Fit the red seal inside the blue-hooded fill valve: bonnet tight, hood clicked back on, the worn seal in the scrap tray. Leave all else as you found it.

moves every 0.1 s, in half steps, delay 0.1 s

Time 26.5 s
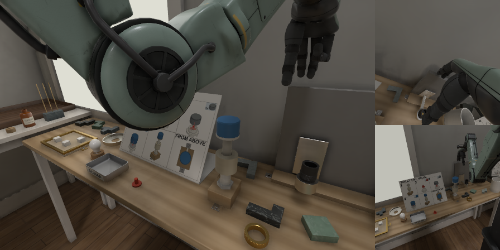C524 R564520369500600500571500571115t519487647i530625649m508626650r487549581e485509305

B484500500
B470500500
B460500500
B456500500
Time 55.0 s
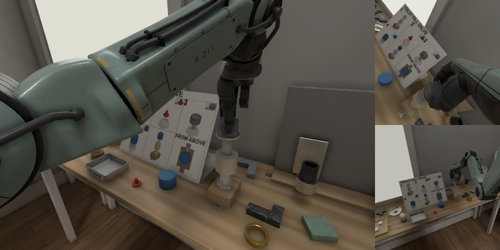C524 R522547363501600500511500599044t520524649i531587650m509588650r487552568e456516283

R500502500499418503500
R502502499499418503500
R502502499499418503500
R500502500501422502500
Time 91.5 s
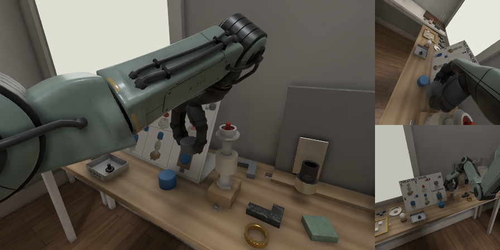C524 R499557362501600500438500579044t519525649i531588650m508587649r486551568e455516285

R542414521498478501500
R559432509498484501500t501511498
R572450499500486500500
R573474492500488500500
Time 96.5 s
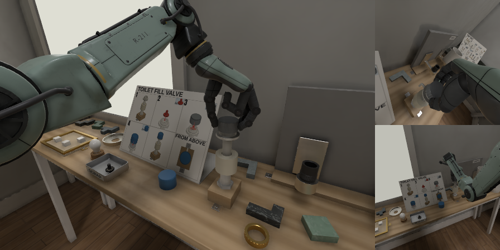C524 R523547363500600501597501475044t518524648i531587650m508586649r486551567e446514296

R501500502497566499500t501504500i500498500m500499500
R501500502498544501500t500499500i500501500m500501500
R500500500498512501500
R500500500500478500500t501499500i500501500m500501500
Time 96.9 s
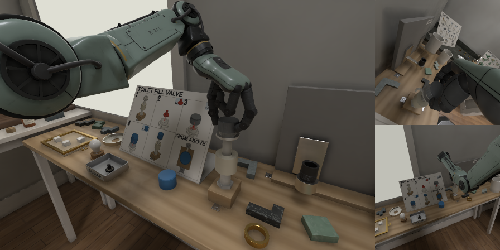C524 R523547364500600500578500438046t517522649i531588650m508588650r486551567e451507307

R500500500500448500500i500501500m500501500
R499502498500428500500t500498500i500503500m500503500
R499500498500420500500t500497500i500503500m500504500
R499500498500420500500m500503500
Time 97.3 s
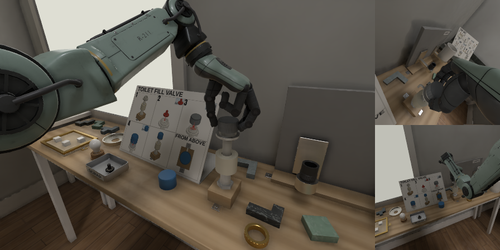C524 R523547363500600500597500475050t518521649i531590650m508590650r486551567e448512299

R500500500502422499500i500502500r500499503
R500500500502424499500t501500500r500498507
R500500500503428501500r501497508
R500500500503430501500r500498508
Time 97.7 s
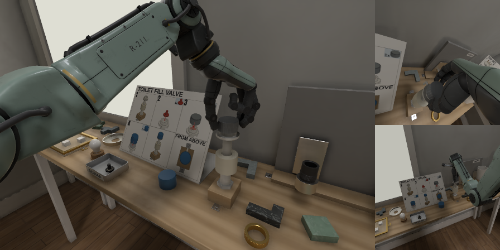C524 R523547364500600499594500534054t518519649i531593650m508592650r486550572e444518288

R501502497500432500500r500499505
R502500499500432500500r500500504
R500500500501430502500
R500500500501430502500
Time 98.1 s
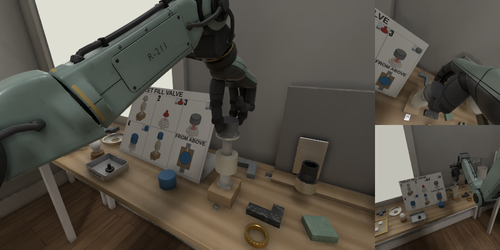C524 R522547363501600499565500576054t519519649i531593650m508592650r487548579e447519283

R502500499501430502500
R500500500502428504500
R500500500502424504500
R502500499501422502500
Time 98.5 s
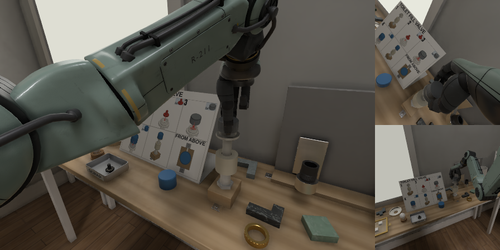C524 R522547363501600500515500599054t519519649i531593650m508592650r487548580e455516283

R502500499501420502500
R500500500499418503500
R500498500499418503500
R500498500499418503500
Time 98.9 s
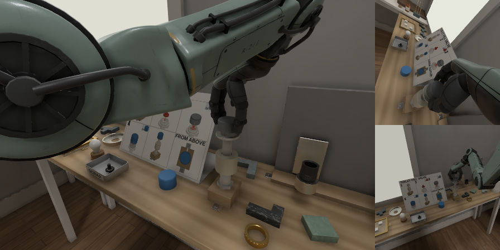C524 R523547363501600500455500590054t519519649i531593650m508592650r487548580e469507289

R500498500499424503500
R498498501499428503500
R498496501498434501500t501503500i500497500m500498500
R500496500500448500500t501505500i500495500m500495500
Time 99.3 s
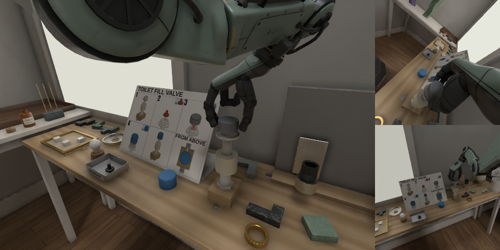C524 R523547363500600500414500551054t519519649i531593650m508592650r487548580e481492300

R499498498500468500500i500495500
R499498498498500501500t500504500i500496500m500496500
R500500500498532501500t500507499i500497499m500497499r500500499
R500500500500554500500t501519496i499492498m500492497r500500497
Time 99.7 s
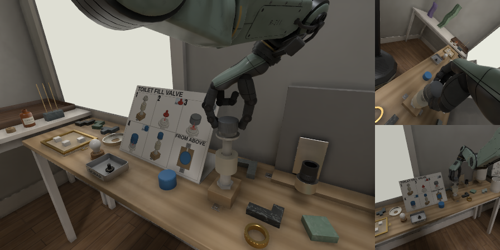C524 R523547364500600500408500539046t519523649i531588650m508589650r487548580e485485305

R499500498500566500500t503527493i498488497m500488496r500500496
R499500498500570500500t503524495
R498498501500576500500t503523495i499488498m500488497r500500497
R498498501502582499500t503521496i499489498m500489497r500500497
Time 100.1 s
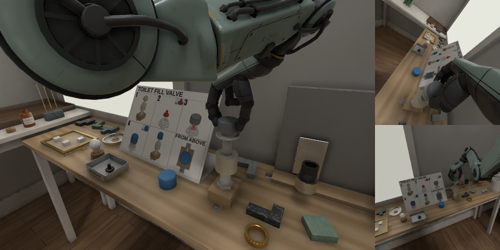C524 R523547363499600499438500579043t519525648i531587649m508588649r487548576e477498296

R500500500501582497500t502519497i499491499m500491498r500500497
R500500500499582498500t502516497i498492499m500492498r500501497
R500500500500580500500t502513498i499493499m500494499r500501497
R500500500502578499500t502511498i499494499m500494499r500501497
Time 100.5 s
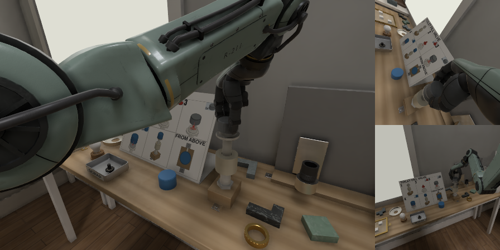C524 R523547363499600499496501600044t519525649i531587650m508588650r487549572e463511286

R498500501501574497500t502509498i499495499m500495499r500501497
R498500501499572498500t501508499i499496499m500496499
R500500500499570498500t501507499r500501498
R500500500499570498500t502509499m500495499r500502499
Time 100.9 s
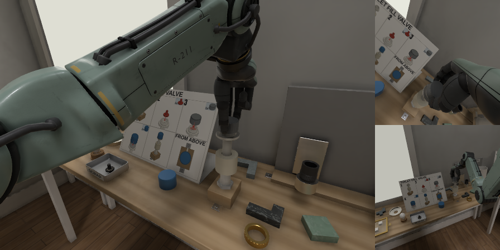C524 R523547363499600500550500586045t519524649i531587650m508588650r487550569e451518282

R500500500497570499500t502511498i499495499
R500500500497568499500t502512498m500494498
R500500500499568498500
R501498502500570500500
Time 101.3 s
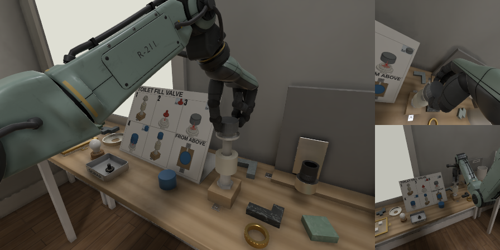C524 R523547363500600500587500549044t520524649i531587650m508588650r487552568e445519283

R501498502498572501500t501512498i499494499
R501498502497574499500
R501498502497576499500
R501498502498580501500
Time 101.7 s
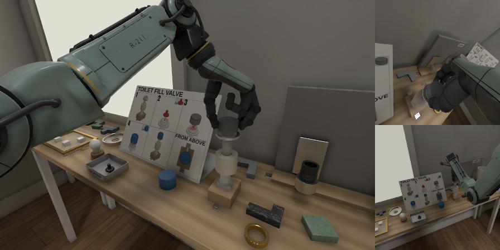C524 R522547363500600501600500496044t520524649i531587650m508587650r487552568e445517291

R500498500498584501500
R500498500498574501500t501506499i499497499m500497499
R501498502498554501500t501500500i500499500m500499500
R500498500498524501500t500499500i500501500m500501500
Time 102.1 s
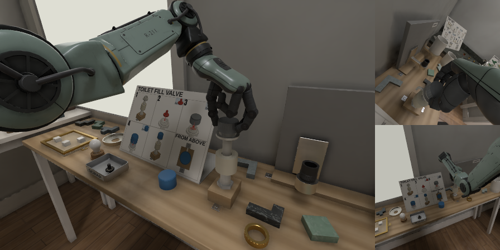C524 R522547363500600501582500442045t519524649i531587650m508588650r487552568e450509304

R500498500498490501500i500501500
R500500500498458501500t501499500i500502500m500501500
R499502498498434501500m500501500
R499502498500420500500t500496500i500504500m500504500
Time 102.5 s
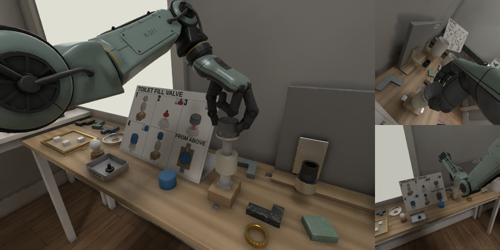C524 R523547364500600500589500455048t520522649i531589650m508589650r487552568e450509304

R499500498501418502500i500503500m500503500
R499500498501422502500t499498500r500499502
R500502500502424499500i500501500r500498506
R500502500502426499500t500501500r500499506
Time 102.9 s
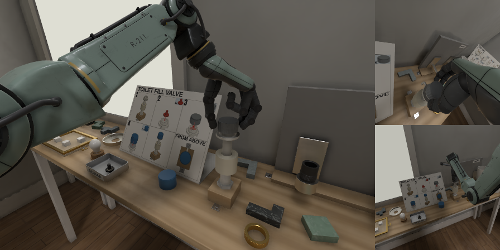C524 R523547363500600499599501514054t520519649i531592650m508592650r487551569e445517291

R500500500502428499500r500499507
R500500500503430501500r500499506
R500500500501430502500m500501500r500498505
R502502499501430502500
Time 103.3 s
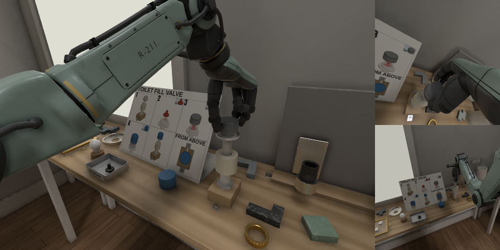C524 R522547363500600499578500563054t520519649i531592650m508592650r487549577e445519283

R502502499503430501500
R500500500503430501500r500500501
R500500500501430502500
R502498499501428502500
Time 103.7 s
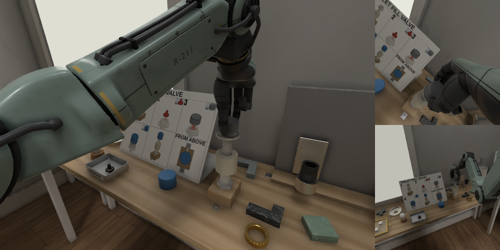C524 R522547363501600500535500594054t520519649i531592650m508593650r487548579e452518282

R500500500501424502500
R500500500501422502500
R500500500499420503500
R500498500499416503500
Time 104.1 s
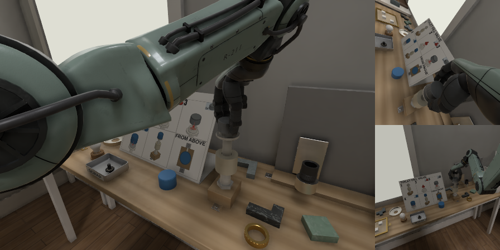C524 R523547363501600500478500598054t520519649i531592650m508593650r487549580e463511286

R500498500501416502500
R500498500501420502500
R500498500499426503500
R500496500498430501500t500501500m500499500
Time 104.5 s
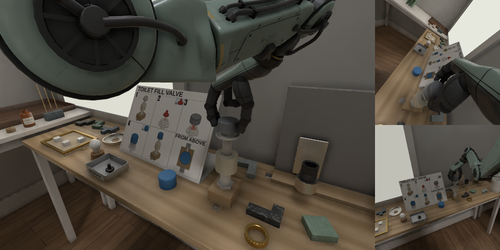C524 R523548363500600500426500567054t520519649i531592650m508593650r487549580e477499296

R500496500498440501500t500504500i500496500m500496500
R498496501498454501500t500505500i500495500m500495500
R500498500500474500500t500505500m500495500
R500498500500490500500t500502500i499500500m500499500
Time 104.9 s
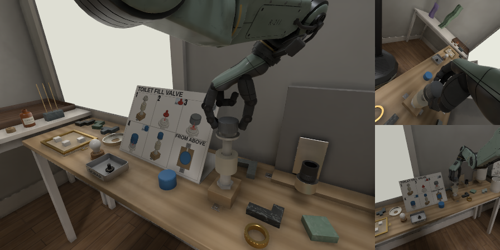C524 R523547363500600500405500532047t520522649i531589650m508589650r487549580e485484306

Rt501514497i499494499m500494498r500500498
Rt502525494i498488498m500489496r500500496
Rt502527493i499487497m500488496
R498500501500512500500t501525494i499486497r500500496
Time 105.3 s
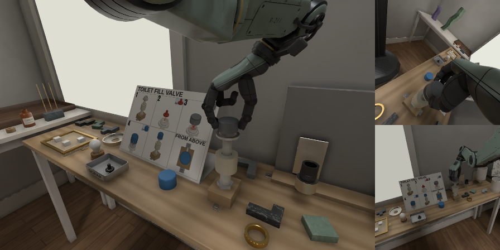C524 R523547363500600500405500530044t520525648i531588650m508588649r487549577e486482307

R498500501500528500500t501522495i499487498m499489497r500500497
R497498499500546500500t501520496i499489498m499490498r500500497
R500500500500560500500t501519496i499490498m499491498r500500497
R500500500500568500500t502517497i499492499m500493499r500501497
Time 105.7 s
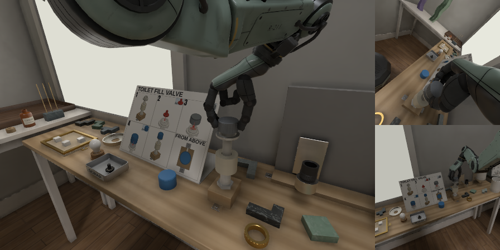C524 R523547363500600500416500554043t519525648i531587650m508587649r487549573e483489302

R500500500502574499500t502514498i499493499r500501497
R500500500502580499500t502513498m500494499r500501497
R500500500500582500500t501511498i499494499m500495499r500501497
R500500500500580500500t501510498i499495499m500496498
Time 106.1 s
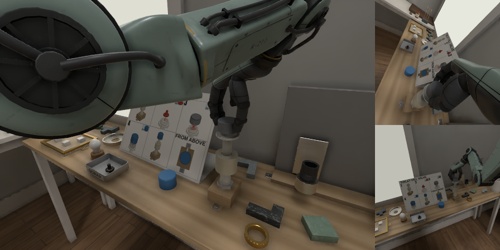C524 R523547363500600500459500591044t520524649i531588650m508587650r487550569e472504291

R500500500500580500500t500509499m500496499r500502499
R500500500499580498500m500497499
R500500500499576498500t501511498m500496499
R500500500502572499500t501512498i499494499m500495499
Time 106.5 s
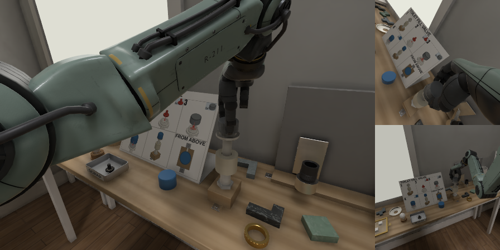C524 R522547363500600499518501598045t519524649i531588650m508587650r487552568e458514284

R500500500502572499500t501511498
R500500500499570498500
R500500500499568498500
R500500500500568500500
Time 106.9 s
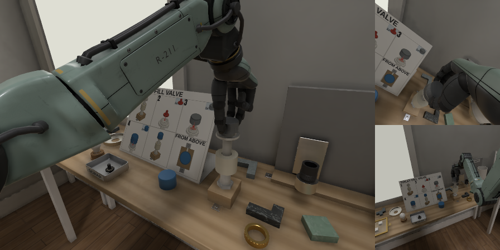C524 R522547363500600500566500575044t520524649i531588650m508587650r487552568e448519282

R500500500500570500500
R500500500497570499500
R500500500497570499500
R500500500500574500500
